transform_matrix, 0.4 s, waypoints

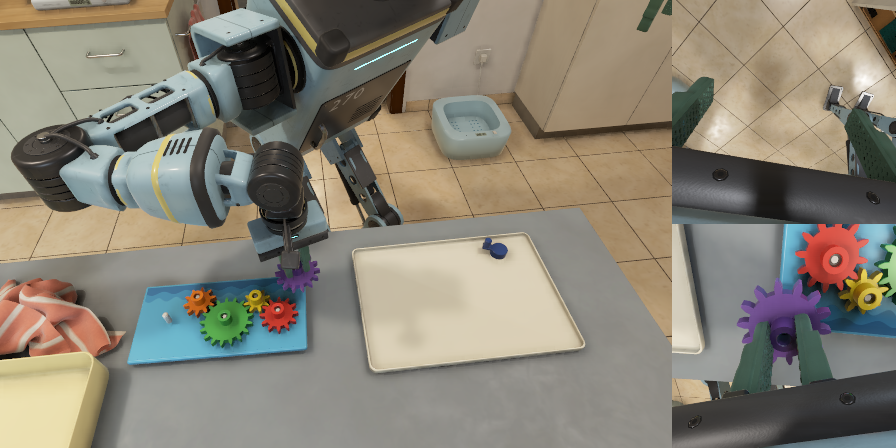R 343 -371 93, 1 2 -100, -30 -95 -2, 20. L 442 562 264, 0 0 -100, 0 -100 0, 110. Base. Camera 711 -571 673, -52 41 -75, 65 76 -3
right matrix: 0.953 -0.304 0.013 0.343 -0.304 -0.952 0.020 -0.371 0.006 -0.022 -1.000 0.093; gripper: 0.020
left matrix: 1.000 0.001 0.000 0.442 0.001 -1.000 -0.001 0.562 0.000 0.001 -1.000 0.264; gripper: 0.110
base: 0.000 0.000 0.000

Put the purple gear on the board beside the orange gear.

right matrix: 0.845 -0.535 0.018 0.278 -0.535 -0.845 0.016 -0.503 0.006 -0.023 -1.000 0.092; gripper: 0.000
left matrix: 1.000 0.001 0.000 0.442 0.001 -1.000 0.000 0.562 0.000 0.000 -1.000 0.264
